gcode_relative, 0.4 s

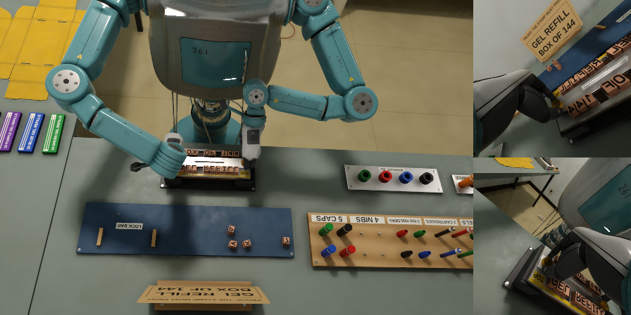R 390 -111 85, 0 0 -100, -100 5 0, 8, tips 15 30 124, 16 63 125, 7 44 71. L 391 105 86, 0 0 -100, -100 -9 0, 7, tips 15 -31 124, 15 -63 125, 7 -43 70. Base. Camera 860 -15 1017, -46 9 -89, 0 100 10

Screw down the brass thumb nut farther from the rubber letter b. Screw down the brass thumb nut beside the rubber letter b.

T1 G91 G1 X0.2 Y0.4 Z0.7 A0.3 B-0.1 C-42.3 S0.0
T1 M100 (thumb) 0.8 -2.1 0.9
T1 M100 (index) -0.8 2.0 0.0
T1 M100 (middle) 0.1 0.1 -3.6
T2 G91 G1 X0.7 Y-1.0 Z0.9 A0.4 B0.4 C-42.6 S0.0
T2 M100 (middle) 0.1 -0.1 -3.4
